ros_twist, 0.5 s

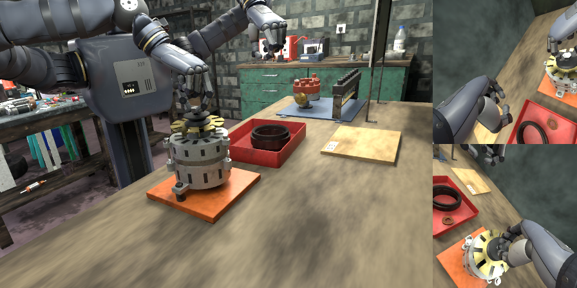R 514 -37 208, 0 0 -100, 81 59 0, 12, tips 15 33 124, 24 60 125, 6 59 125, -10 41 57, -21 41 52. L 513 184 274, 1 0 -100, -97 25 -1, 7, tips 18 -32 107, 18 -63 108, 6 -43 74, -10 -40 66, -21 -39 60. Camera 1002 -344 345, -75 55 -37, 62 78 -9

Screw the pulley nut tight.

right_twist: {linear: {x: 0.001, y: 0.000, z: -0.002}, angular: {x: 0.01, y: 0.01, z: -1.96}}
right_gripper: {position: 0.000}
right_thumb: {thumb_x: 0.000, thumb_y: 0.000, thumb_z: 0.000}
right_index: {index_x: 0.000, index_y: 0.000, index_z: 0.000}
right_middle: {middle_x: 0.000, middle_y: 0.000, middle_z: 0.000}
right_ring: {ring_x: 0.001, ring_y: 0.003, ring_z: -0.002}
right_little: {little_x: 0.000, little_y: 0.000, little_z: 0.000}
left_twist: {linear: {x: 0.000, y: 0.000, z: 0.000}, angular: {x: 0.00, y: 0.00, z: 0.00}}
left_gripper: {position: 0.006}
left_thumb: {thumb_x: 0.000, thumb_y: 0.000, thumb_z: 0.000}
left_index: {index_x: 0.000, index_y: 0.000, index_z: 0.000}
left_middle: {middle_x: 0.000, middle_y: 0.000, middle_z: 0.000}
left_ring: {ring_x: 0.000, ring_y: 0.000, ring_z: 0.000}
left_little: {little_x: 0.000, little_y: 0.000, little_z: 0.000}
